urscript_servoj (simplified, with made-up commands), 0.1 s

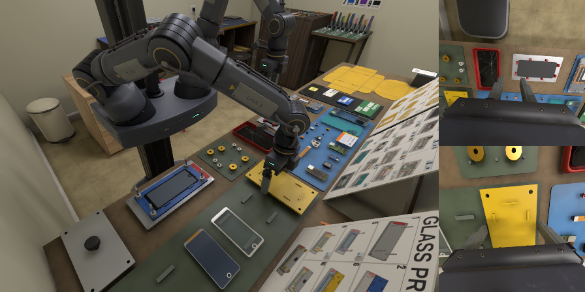R joints -22 75 4 56 -26 61 37, 578 52 34, 0 0 -100, -2 100 0, 110. L joints 1 8 -10 120 -24 50 3, 349 302 172, 0 0 -100, 1 100 0, 35. Torso joints 513. Base. Camera 755 -377 533, -54 54 -65, 70 72 1
right: servoj([-0.3849, 1.3011, 0.0707, 0.9688, -0.4505, 1.0631, 0.6521])
right: rq_move(0)
left: servoj([0.0257, 0.1463, -0.1782, 2.1000, -0.4170, 0.8707, 0.0566])
left: rq_move(174)
set_torso([0.513])
set_base([0.000, 0.000, 0.0000])

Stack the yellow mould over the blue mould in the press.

right: servoj([-0.3838, 1.3078, 0.0694, 0.9672, -0.4511, 1.0584, 0.6525])
